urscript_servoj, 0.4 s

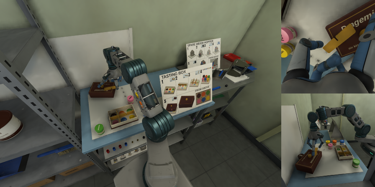R joints 26 -31 41 62 0 76 16, 706 -27 86, 0 0 -100, 98 -19 0, 46, tips 0 -33 158, 129 0 133, 0 33 158, 23 0 99. Torso joints 576. Base. Camera 27 125 672, 62 -33 -71, -47 -88 1
servoj([0.4455, -0.5383, 0.7152, 1.0831, 0.0050, 1.3348, 0.2781])
rq_move(181)
set_thumb([0.000, -0.033, 0.158])
set_index([0.129, 0.000, 0.133])
set_middle([0.000, 0.033, 0.158])
set_ring([0.023, 0.000, 0.099])
set_torso([0.576])
set_base([0.000, 0.000, 0.0000])

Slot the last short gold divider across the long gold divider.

servoj([0.4513, -0.5472, 0.7242, 1.1084, 0.0038, 1.3005, 0.2874])
set_thumb([0.000, -0.033, 0.157])
set_index([0.130, 0.000, 0.133])
set_base([0.000, 0.000, 0.0005])
